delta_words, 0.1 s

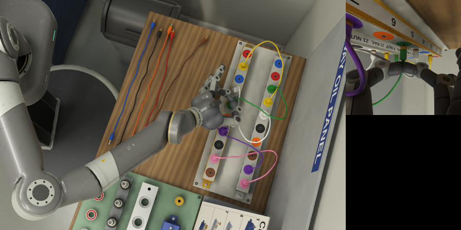R 195 1339 358, 72 56 42, -51 0 86, 0, tips 0 -12 157, 30 106 171, 0 7 161, -30 105 171. Base. Camera 1408, 0 97 23, 100 0 0

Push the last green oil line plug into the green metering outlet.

R down 3 tipaway 0 open 1t500505498i500501499m500491495r500501499 B500500500
